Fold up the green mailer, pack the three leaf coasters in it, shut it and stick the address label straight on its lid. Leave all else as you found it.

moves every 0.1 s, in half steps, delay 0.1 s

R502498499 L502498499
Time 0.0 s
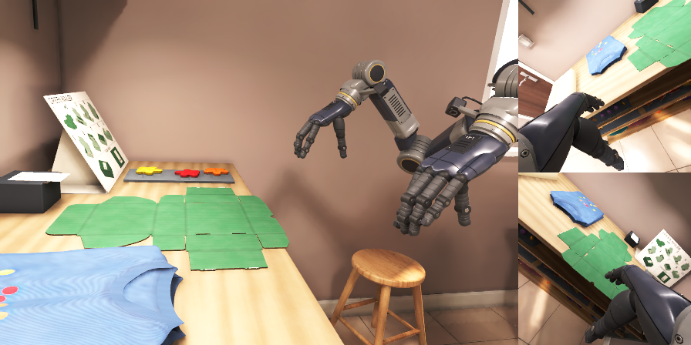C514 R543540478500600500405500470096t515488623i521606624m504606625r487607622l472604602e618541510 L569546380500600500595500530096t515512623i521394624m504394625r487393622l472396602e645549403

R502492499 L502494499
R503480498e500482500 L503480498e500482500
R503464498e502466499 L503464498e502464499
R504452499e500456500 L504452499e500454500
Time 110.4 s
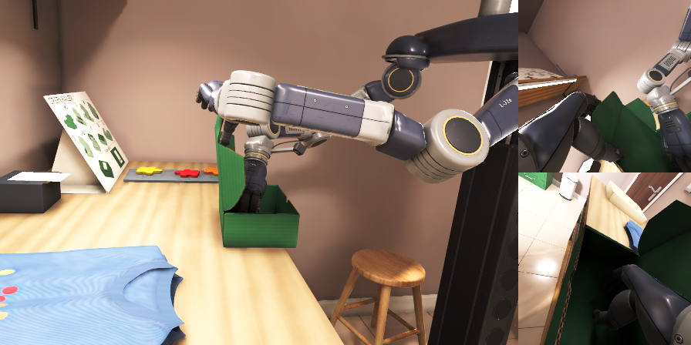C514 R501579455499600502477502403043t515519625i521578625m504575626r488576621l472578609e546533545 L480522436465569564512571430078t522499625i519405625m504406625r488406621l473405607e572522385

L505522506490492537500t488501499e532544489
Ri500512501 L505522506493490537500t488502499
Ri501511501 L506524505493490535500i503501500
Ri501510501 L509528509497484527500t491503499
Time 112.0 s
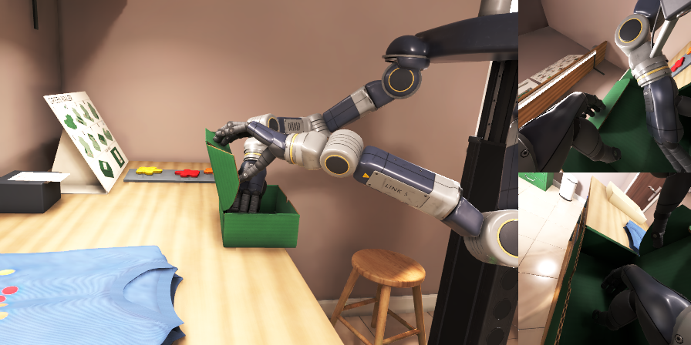C514 R501579455500600502478502403042t515519625i521577625m504575625r488576621l472578609e545533544 L487540439422561514546571447080t515500625i521407625m504402625r488406621l473407608e606557394

L496520505494464492500i500505500m500508500
Ri501505501 L502516503496466491500i500502500m500507500
Ri501504501 L529494492502488486500
Rm499500500 L559474479509512479500i500498500
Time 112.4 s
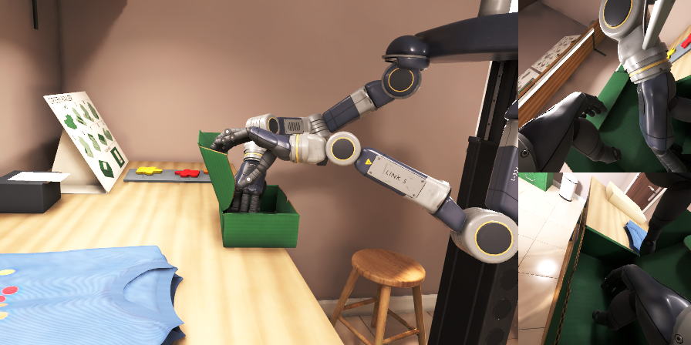C514 R501579455500600502478502403042t515519625i521577625m505575625r488576621l472578609e545533544 L487544440425566493562566457074t515500625i521413626m505408625r488406621l473407608e607560408

Ri501503501 L573468467512520472500i500496500m499501501
L575470463509518469500i500495500
L572472460508514467500m499499501
L572476453509510464500m500499500
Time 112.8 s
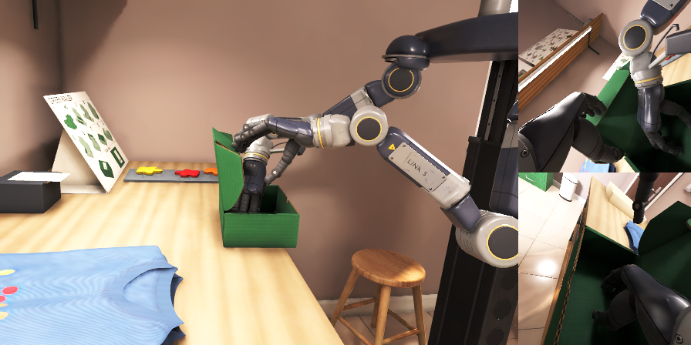C514 R500579455500600502478502403042t515519625i521576625m504575625r488576621l472578609e545533544 L504538433441581506570554453076t515500625i521408626m504410626r488406621l473407608e608560402

Ri501503501 L570484437507504465500
L570492422505500469500m500499500
L567498415504496472500m500498500
L563502413504494475500
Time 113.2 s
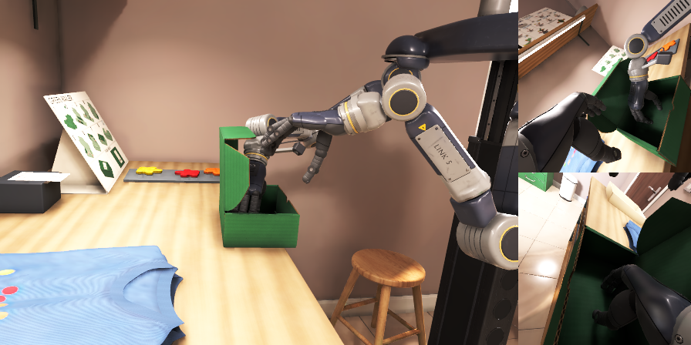C514 R500579455500600501478501403042t515519625i521576625m504575625r488576621l472578609e545533544 L520536419462592511579538453077t515500625i521407626m504409626r488406621l473407608e607558396

L561506411502492476500
L556506417501492477500
Ri500502501 L534502448
L512500482501498494500
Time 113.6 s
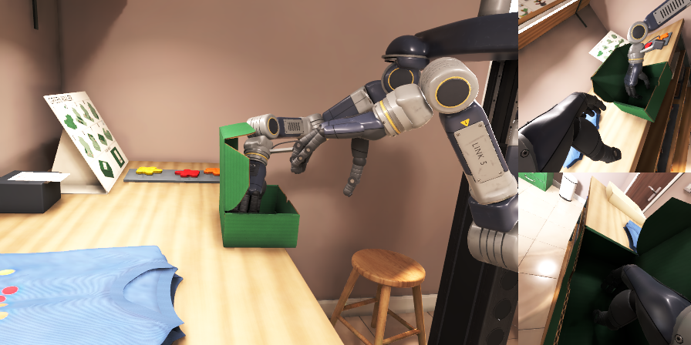C514 R500579455500600502478502403042t515519625i521576625m504575625r488576621l472578609e545533544 L532538403476597510586526457078t515500625i521407626m504407626r488406621l473407608e608557392

hold
hold
L500500500
Ri501502501
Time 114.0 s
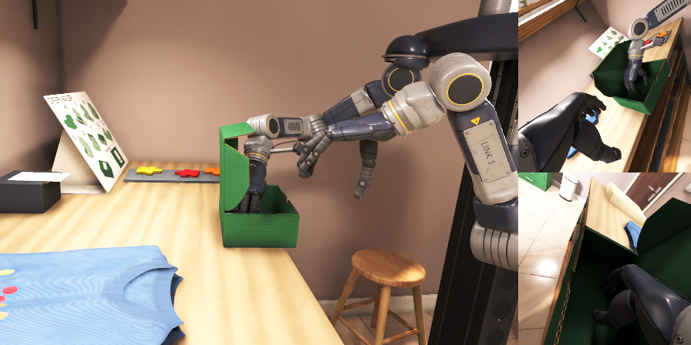C514 R501579455500600502478502403042t515519625i521575625m504575625r488576621l472578609e545533544 L533538400478597511587524458078t515500625i521407626m504407626r488406621l473407608e608557391

hold
L499500498
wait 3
R506502515509500499500
R499482523509502499500e491480511
R469478512504500499500
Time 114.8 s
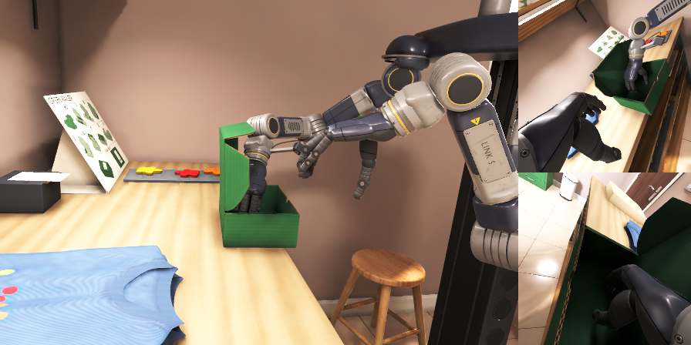C514 R501579457501600504477504403043t515519625i521578626m504575625r488576621l472578609e545532546 L533538400479597511587524458078t515500625i521407626m504407626r488406621l473407608e608557391

R443486497502496499500i500498500
R440496489502494499500i500498499
R445498488501494502500
R450498492501496502500
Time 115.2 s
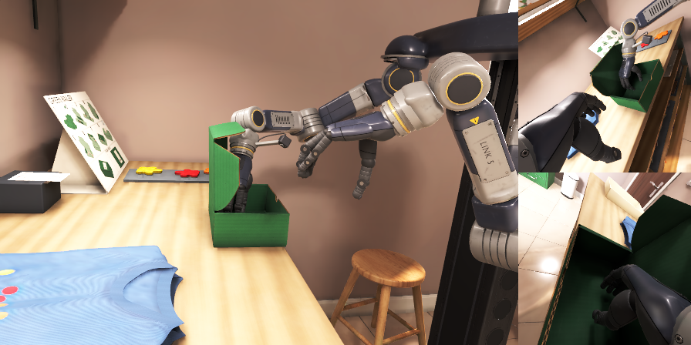C514 R489576456502600505480505402042t515519625i521576626m504575625r488576621l472577609e538527538 L533538400479597511587524458078t515500625i521407626m504407626r488406621l473407608e608557391

R458498493500496500500
R478498496
R494500499
hold
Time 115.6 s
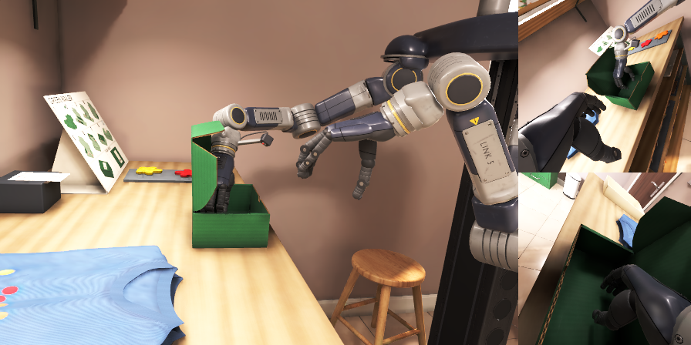C514 R482576455502600506483506402042t515519625i522575625m504575625r488576621l472577609e536525534 L533538400479597511587524458078t515500625i521407626m504407626r488406621l473407608e608557391

hold
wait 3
R502500503
hold
hold
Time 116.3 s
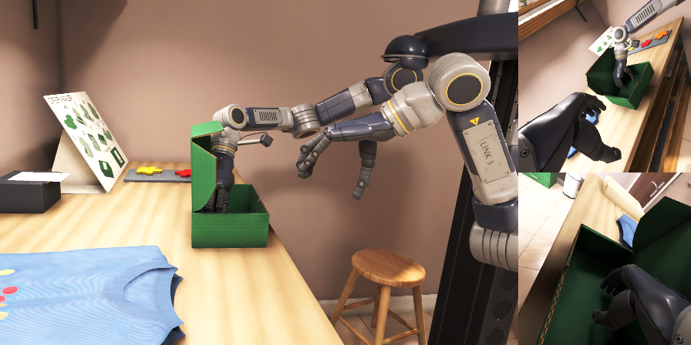C514 R481576455501600505482506402042t515519625i522575625m504575625r488576621l472577609e536525534 L533538400479597511587524458078t515500625i521407626m504407626r488406621l473407608e608557391

hold
R517466510t500492500i499508500m500508500r500508500l500508500e501488522 L513498488500498503500
R534434520500502500500t500484500i499515500m500515500r500516500l500515499e503480542 L524498475500496503500
R552424524500508500500e510484552 L527496473501496502500
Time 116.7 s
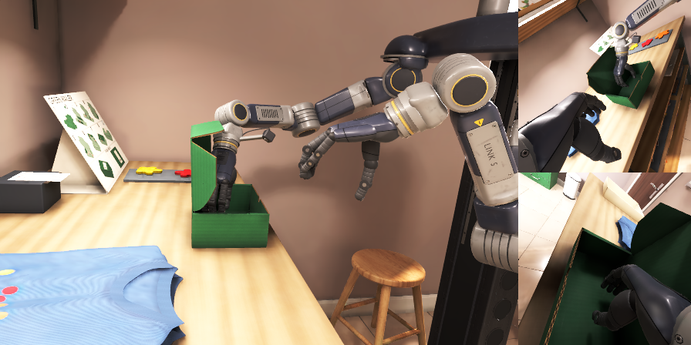C514 R485569457501600505482505402057t515511625i521583626m504583625r488583622l472586609e536523539 L535538397477597510588525459078t515500625i521407626m504407626r488406621l473407608e610557391

R563428526500514500500e516488553 L526496471500496500500
R553434543500518500500e522488558 L525498470500496500500
R537442565500520500500 L523498471501496502500
R522458575500526500500 L524498472501494502500
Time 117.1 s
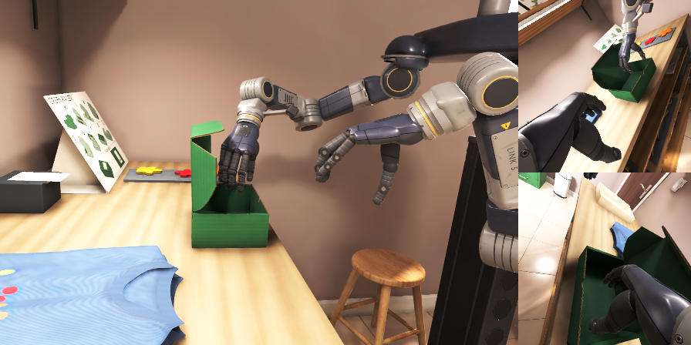C514 R496555467501600505469505405072t515503625i521590625m504590625r488591621l472592608e542521553 L540537391476597510589526462078t515500625i521407626m504407626r488406621l473407608e612558391

R511472576500530500500 L526498474
R504488571499532498500 L526498471500496500500
R497498564499534498500e537506537 L525498470498496501500
R493502559500536500500e536506533 L525498470500496503500
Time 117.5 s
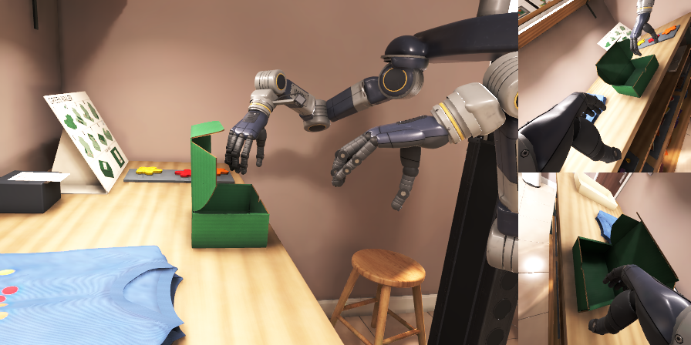C514 R497551482502600503446504416073t515502625i521590625m504590625r488591621l472592608e552522563 L546537384475596509590527465078t515500625i521407626m504407626r488406621l473407608e615558390

R493502559501536502500e536506529 L525498470501494502500
R493504559501534502500e535508524 L526498471
R491504559498534501500e534510520 L526498471501496502500
R488506555498534501500e532510517 L526498471501494502500
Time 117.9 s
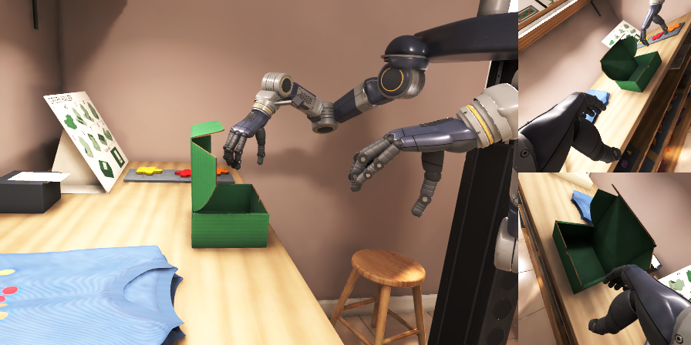C514 R495552496502600502426503433073t515502625i521590625m504590625r488591621l472592608e560525569 L551536378473596509591528468078t515500625i521407626m504407626r488406621l473407608e617559390

R488508555501534502500 L524498472
R485508555501534502500 L523498471500496500500
R484508556498534501500 L525498470500494503500
R484510556498534501500 L526498471
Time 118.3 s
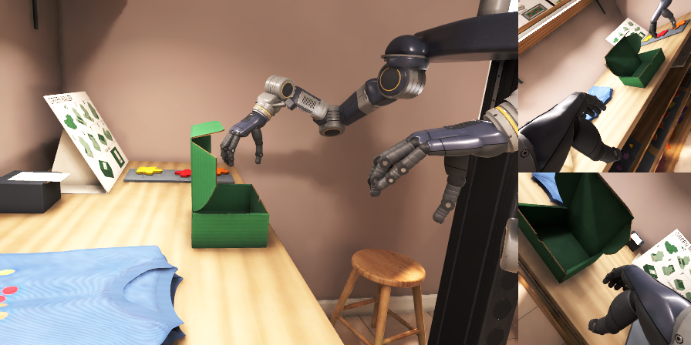C514 R491554508501600501411502455073t515502625i521590625m504590625r488591621l472592608e567527572 L556536371472596508591530472078t515500625i521407626m504407626r488406621l473407608e619558389

R484510556501534502500 L526498471500496500500e515498484
R483510555501534502500e515504507 L525496470500494500500e525496480
R483510555498536501500e514504505 L526496471501496502500e526496481
R483510555498536501500 L524498472501496502500e525498484
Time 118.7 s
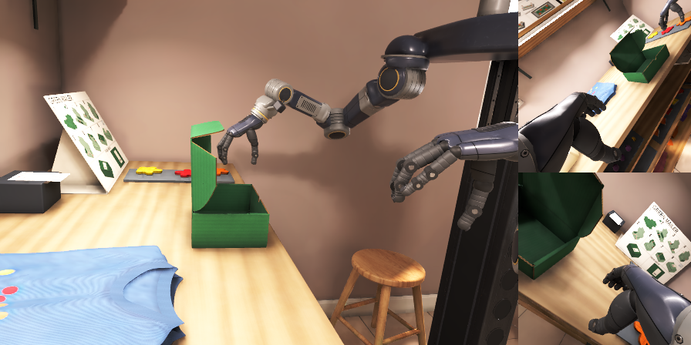C514 R488556519501600501403501477073t515502625i521590625m504590625r488591621l472592608e570529573 L560535365471595508592530475078t515500625i521407626m504407626r488406621l473407608e622558386

R485508551501532502500 L523500474501496502500e523498488
R492504530501518502500 L515498484e514498492
R498500511
hold
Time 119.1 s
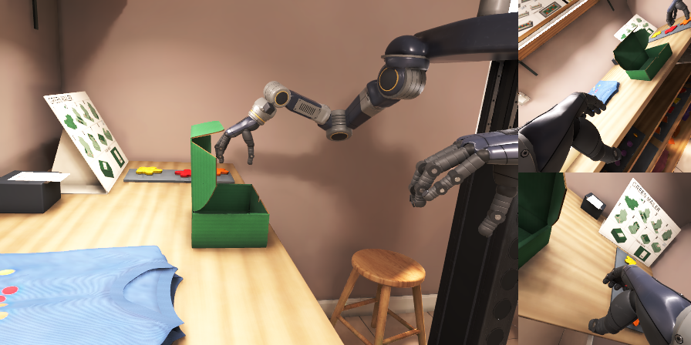C514 R485558528500600500400500496073t515502625i521590625m504590625r488591621l472592608e572530573 L564535361470595508592531477078t515500625i521407626m504407626r488406621l473407608e626557383

hold
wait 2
R503498498
L504498499
hold
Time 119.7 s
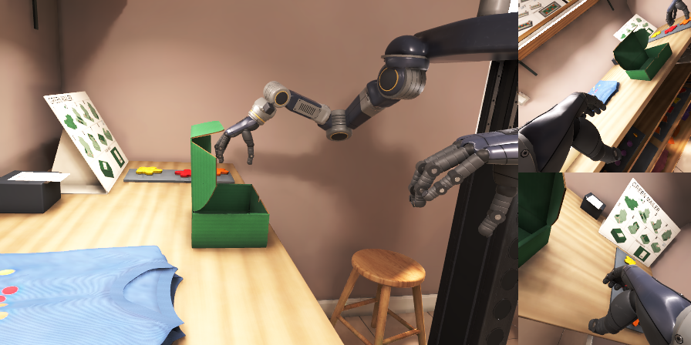C514 R485558527500600500400500496073t515502625i521590625m504590625r488591621l472592608e572530573 L564535361470595508592531477078t515500625i521407626m504407626r488406621l473407608e626557383

L503500500
hold
hold
B503500496
B512498486
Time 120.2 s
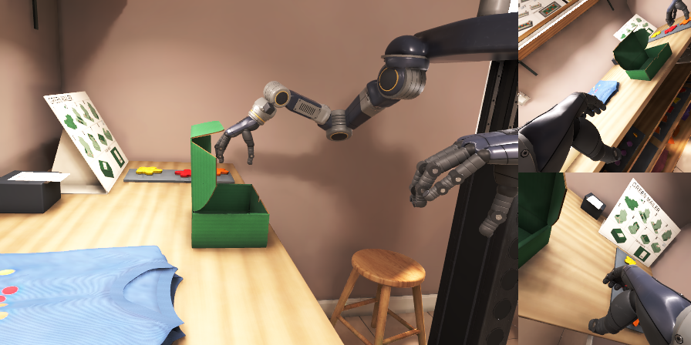C514 R485558527500600500400500496073t515502625i521590625m504590625r488591621l472592608e572530573 L564535361470595508592531477078t515500625i521407626m504407626r488406621l473407608e626557383

B524496472
B536493458
L491502501 B545491448
B550490442
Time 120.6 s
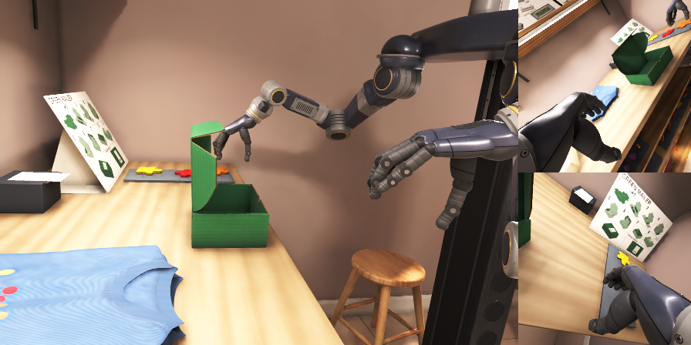C514 R480557541500600500400500506073t515502625i521590625m504590625r488591621l472592608e570530578 L542535367470595511589532468078t515500625i521407626m504407626r488406621l473407608e600557383

B551490440
B549490442
B544491447
B536493457
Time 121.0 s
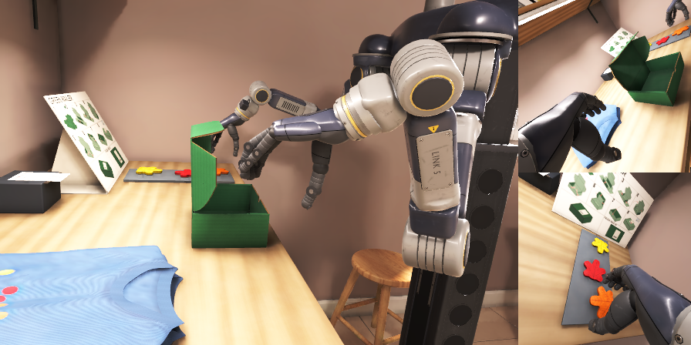C514 R471558563500600500402500522073t515502625i521590625m504590625r488591621l472592608e568530584 L505536382473595515583531454078t515500625i521407626m504407626r488406621l473407608e571557387

B525496470
B513498485
hold
hold
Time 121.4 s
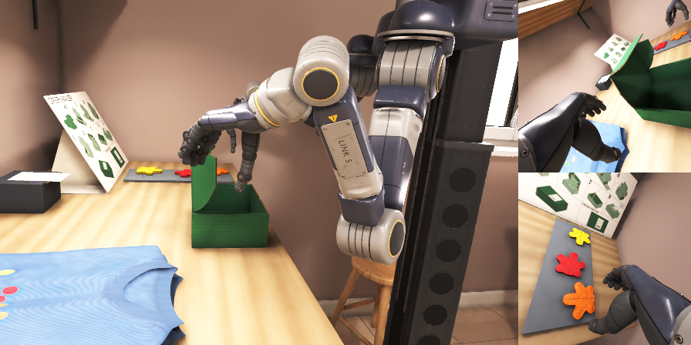C514 R469558577500600500405500531073t515502625i521590625m504590625r488591621l472592608e568530589 L485535394475595518578531446078t515500625i521407626m504407626r488406621l473407608e551557392

hold
hold
hold
hold
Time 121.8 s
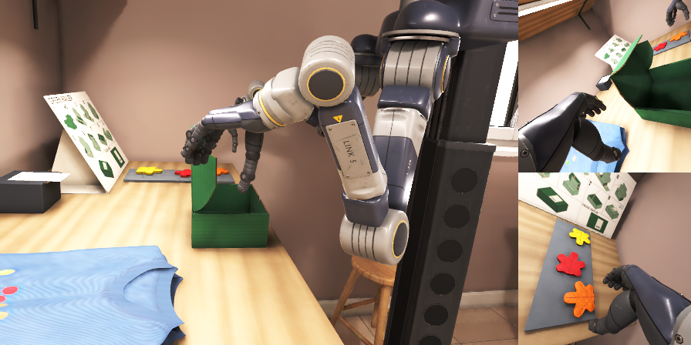C514 R470558577500600500405500531073t515502625i521590625m504590625r488591621l472592608e567530589 L486535393474595518578531446078t515500625i521407626m504407626r488406621l473407608e551557392

hold
hold
hold
hold
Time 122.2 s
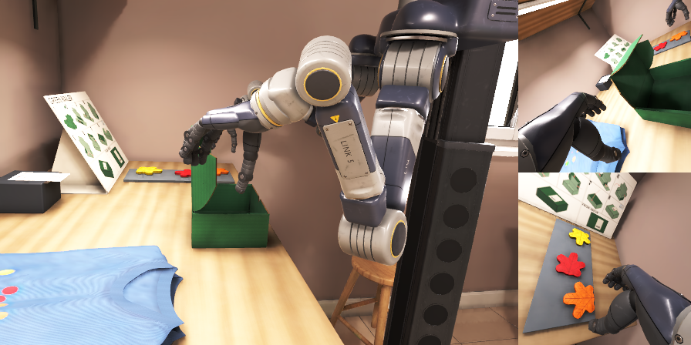C514 R470558577500600500405500531073t515502625i521590625m504590625r488591621l472592608e567530589 L486535393474595518578531446078t515500625i521407626m504407626r488406621l473407608e551557392

Ri500501500m500499500
Rt500496500i499506500m500486497r500491499l500498501
Rt500491500i497511500m501463479r500471490l503478502
Rt500487499i495513499m502459461r501454468l506453488
Rt500490498i496508498m502471459r502460454l507450462
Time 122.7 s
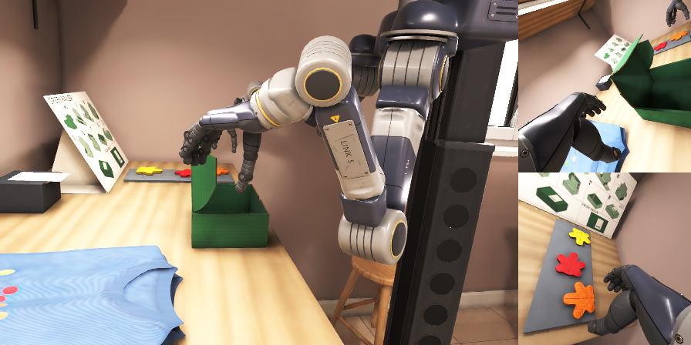C514 R470558577500600500405500531071t515498625i519597626m504572619r488579619l473586610e567530589 L485535393475595518578531446078t515500625i521407626m504407626r488406621l473407608e551557392

Rr502481458l504472454
Rr501496477l500495467
Rt500499500m500499494l499503486
Rm500500495r500500498
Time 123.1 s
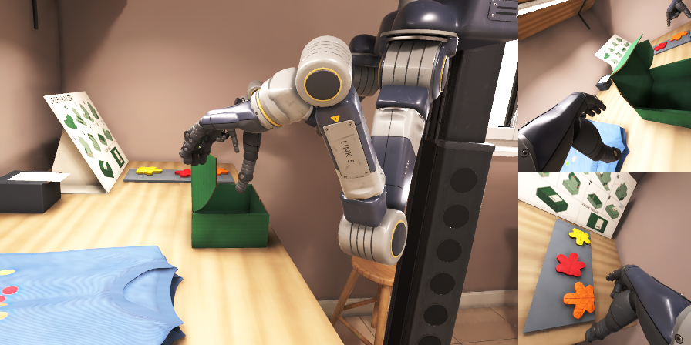C514 R470558577500600500405500531069t515489623i515603625m506543579r490540569l479538565e567530589 L485535393475595518578531446078t515500625i521407626m504407626r488406621l473407608e551557392

Rr500500499l501500498
Rr500500499
Rt500501500i500499500
R492514489t500509502i500495501l500500499
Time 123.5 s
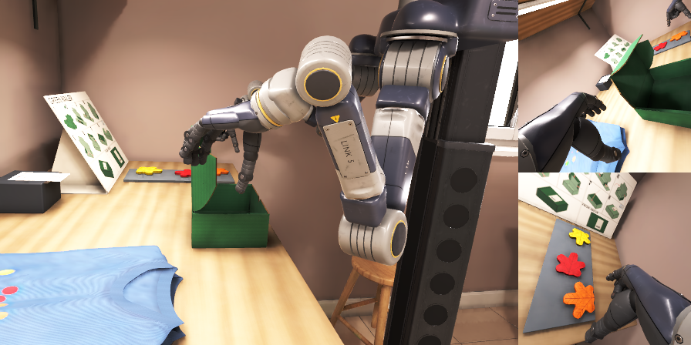C514 R470558577500600500405500531069t515488623i515602625m506543574r490540566l479539560e567530589 L485535393475595518578531446078t515500625i521407626m504407626r488406621l473407608e551557392

R477536472t500509501i500495500
R474550467t500508501
R480550475t500505500
R489544485
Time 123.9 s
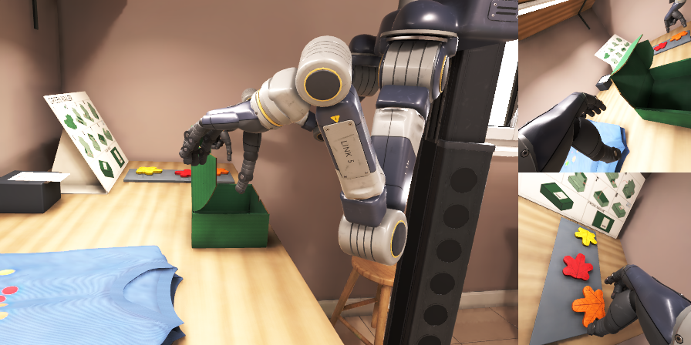C514 R465566572500600500405500531056t515498625i516594627m506543574r490540566l479539560e564533586 L485535393475595518578531446078t515500625i521407626m504407626r488406621l473407608e551557392

R498538494e503512490
R503538500e507510493
R503536500t500501500i500507498
R502526499t500512501i500496501m500500499r500500498l500500499
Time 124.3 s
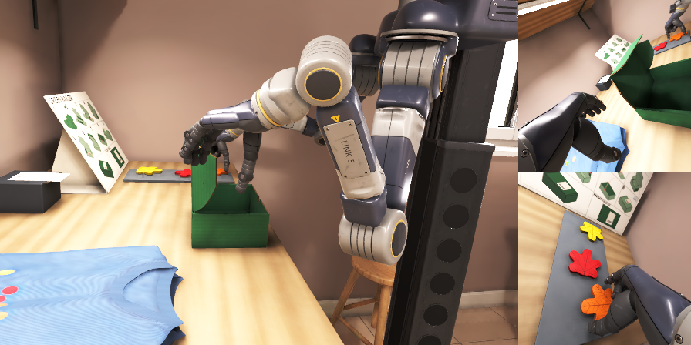C514 R464576571500600500405500531053t515500624i516594627m506543574r490540566l479539560e564537583 L486535393474595518578531446078t515500625i521407626m504407626r488406621l473407608e551557392

R502510499t499500500i500504498m500501500r500500499l501500500
Rr500500501
Rt500495499m500500501r500500501l500500501
Ri499504498
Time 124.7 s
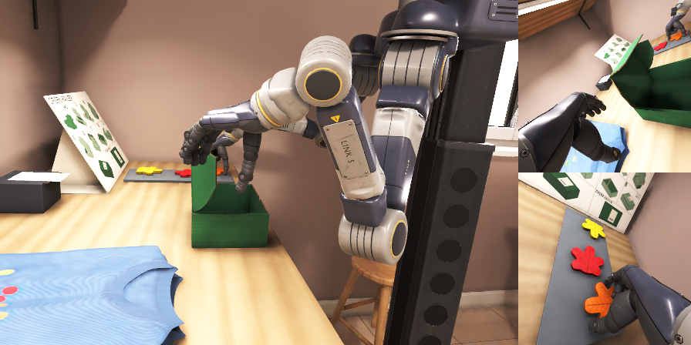C514 R464578570500600500405500531052t515501625i515593627m506544574r490540566l479539560e565538582 L485535393475595518578531446078t515500625i521407626m504407626r488406621l473407608e551557392

hold
Ri500504498
Rt500508501i500501500m500500499l500500499
Rt501521500i501488501m500500497r500500497l501500497
Rt501532498i501474501
Rt501528496i501475500m500500497r500500497l501501497
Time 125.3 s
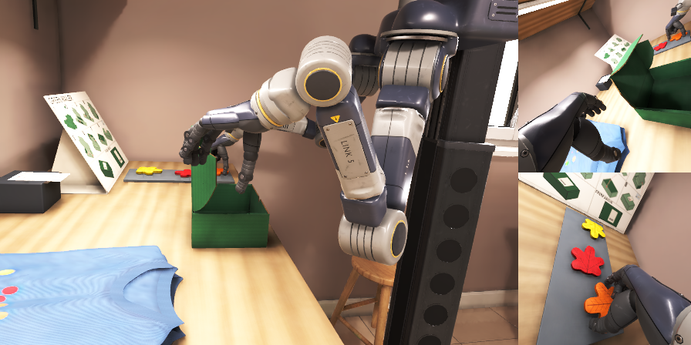C514 R464578570500600500405500531044t515508625i515591628m506543573r490540565l478539559e565538582 L485535393475595518578531446078t515500625i521407626m504407626r488406621l473407608e551557392

Ri501482497m500500497r500500497l501500497
Rt501505498i501493497m500500497r500500497l501500498
Rt501503499i501494498m500500497r500500497l500500498
R503502500t500503499m500500497r500500497l500500498
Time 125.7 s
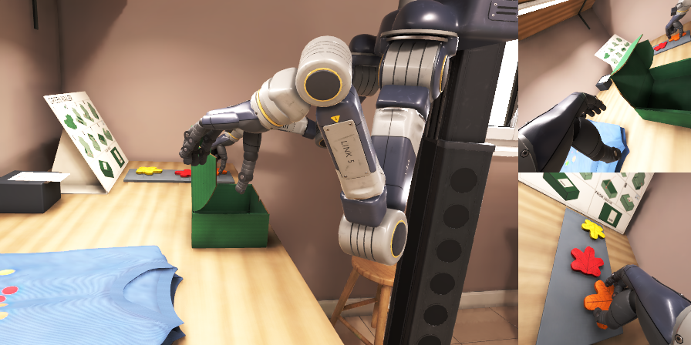C514 R464578570500600500405499531026t516522624i515583626m506543569r490540561l479540555e565538582 L485535393475595518578531446078t515500625i521407626m504407626r488406621l473407608e551557392

Rm500500497l500500498
Rm500500497r500501498l500501498
hold
Rm500501498r500501498l500501499
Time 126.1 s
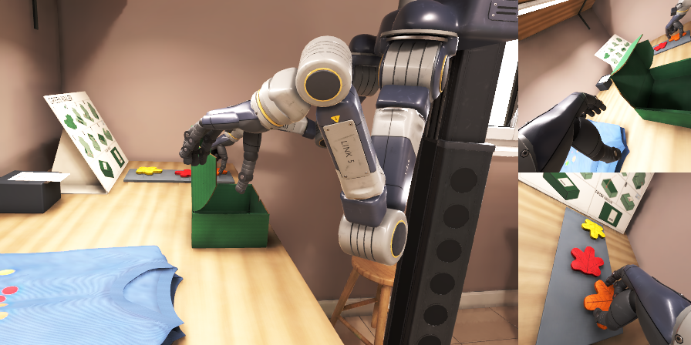C514 R464578570500600500405500531027t516521623i515583626m506544564r490541557l479541552e565538583 L485535393475595518578531446078t515500625i521407626m504407626r488406621l473407608e551557392

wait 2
Rm500501499r499502499l500501499
hold
R503484500
R503456500
R504426492500498500500t500511498i501487498
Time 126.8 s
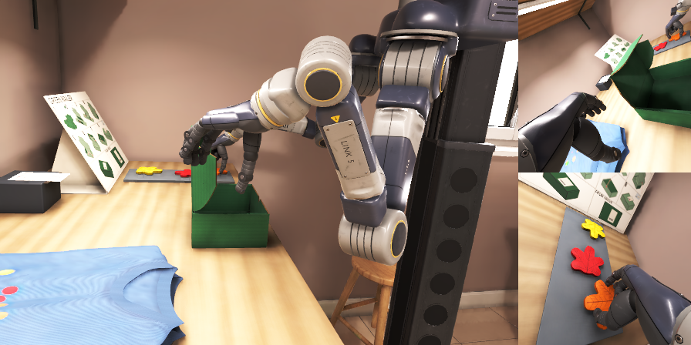C514 R464575571500600500405500531028t516521623i516582626m506545563r490542556l478542551e564537584 L485535393475595518578531446078t515500625i521407626m504407626r488406621l473407608e551557392

R509408481500496500500e479462525
R520424456500490500500t500513498e485468521
R532458425500482500500e495490506
R541480406500476500500e499504496
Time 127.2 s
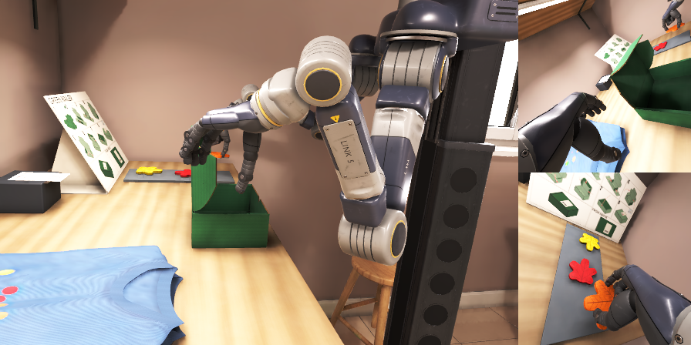C514 R466560566500600500404500527027t515521624i516581626m506545563r490543556l478542551e562531587 L485535393475595518578531446078t515500625i521407626m504407626r488406621l473407608e551557392

R543488402500474500500t501512498e497508492
R544492404500474500500e493508493
R543492402499476498500e483506493
R543492402499476498500e474504492
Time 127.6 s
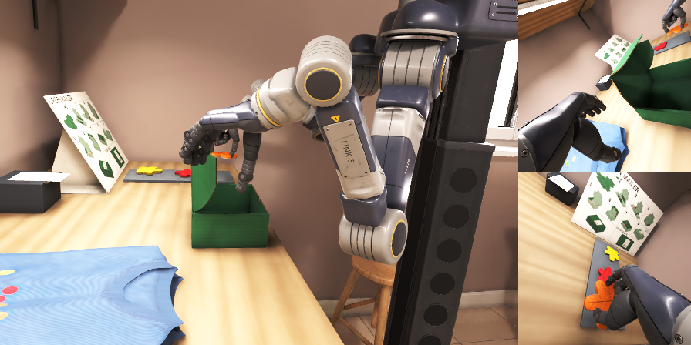C514 R475557545499600501400499509027t515521624i516582626m506545563r490543556l478542551e561533586 L485535393475595518578531446078t515500625i521407626m504407626r488406621l473407608e551557392

R543492402500474500500e469504488
R543492402500474500500e462504485
R543492402499476498500e453504482
R541492403499476498500e444504477
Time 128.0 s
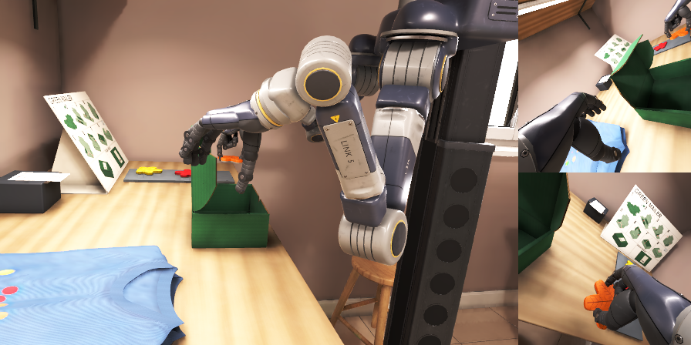C514 R485555520500600501401500487027t515521624i516582626m506545563r490543556l478542551e552534582 L485535393475595518578531446078t515500625i521407626m504407626r488406621l473407608e551557392

R541492403500474500500e439502470
R537494401500474500500e430500462
R528496398499476498500e423498452
R514498396499476498500e420496444
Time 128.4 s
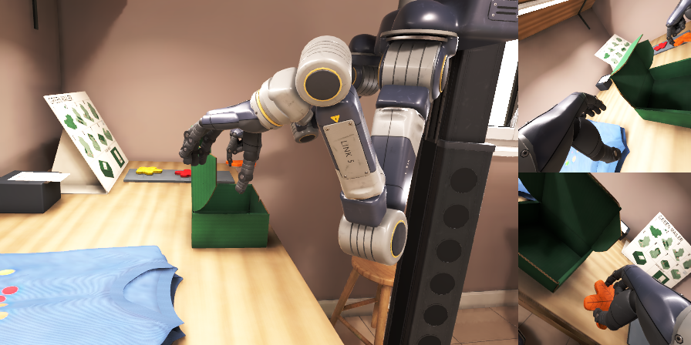C514 R493554498500600501405500468027t515521624i516582626m506545563r490542556l478542551e536534574 L485535393475595518578531446078t515500625i521407626m504407626r488406621l473407608e551557392

R504504396498474501500e426494435
R498506395498474501500e434494432
R494506396498476501500e440490427
R492510397498480501500e446488426
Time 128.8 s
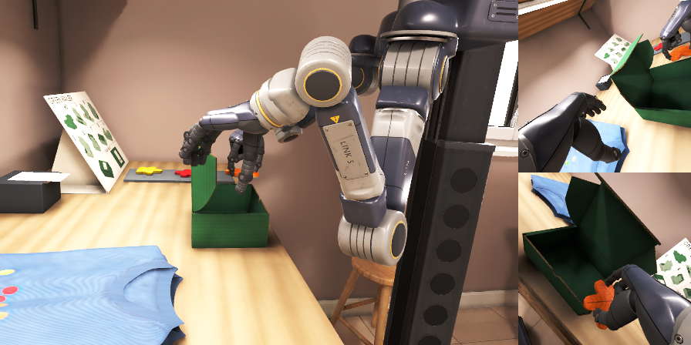C514 R493555474500600500413501451027t515521624i516582626m506545563r490543556l478542551e520532558 L485535393475595518578531446078t515500625i521407626m504407626r488406621l473407608e551557392

R488518398498484501500e455492424
R481532410498490501500e471498430
R479548424e487506441
R482566449e503518463
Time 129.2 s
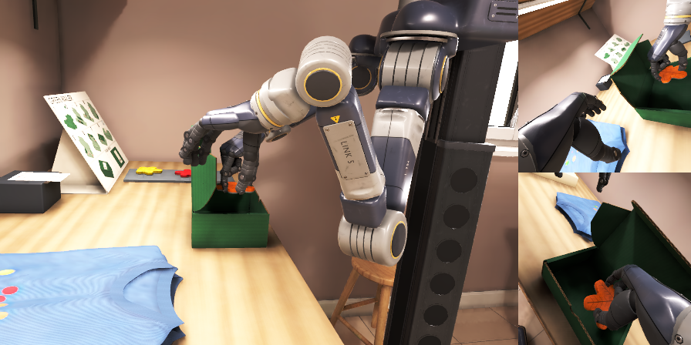C514 R490560455500600501419501442027t515521624i516582626m506545563r490543556l478542551e513531546 L485535393475595518578531446078t515500625i521407626m504407626r488406621l473407608e551557392

R488582479e519530489
R494574499e524530505
R499552506
R501528504t502513498i500488499
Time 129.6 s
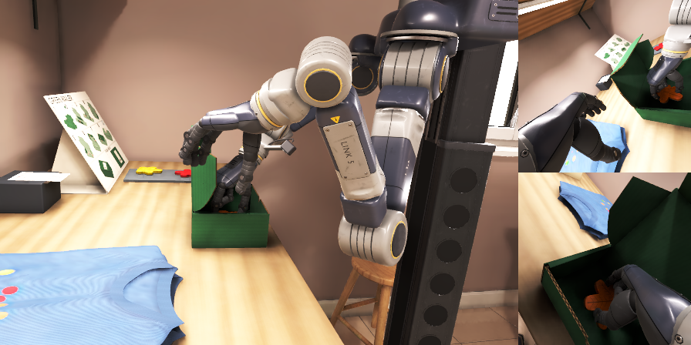C514 R487576447500600500419501442027t515521624i516582626m506545563r490543556l478542551e515536541 L485535393475595518578531446078t515500625i521407626m504407626r488406621l473407608e551557392

hold
hold
hold
Rt501512498
Rt501506499i501494500
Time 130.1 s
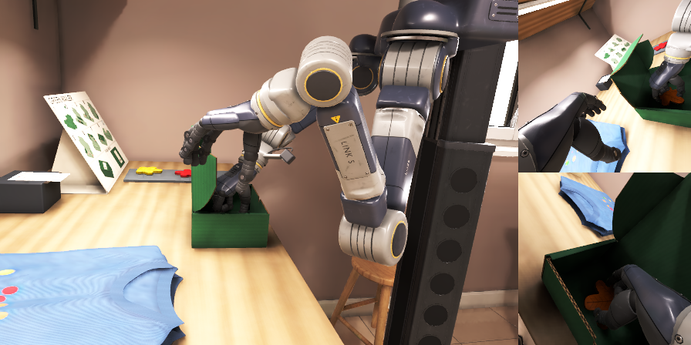C514 R487579447500600500419500442027t516522624i515582626m506545563r490543556l478542551e517538541 L485535393475595518578531446078t515500625i521407626m504407626r488406621l473407608e551557392

Rt500499500i500501500
Rt500498500i500502500
Rt500497500i500503500
R501502504t500496500i500504500
Rt500485501i500508500m500499503r500499502l500499502
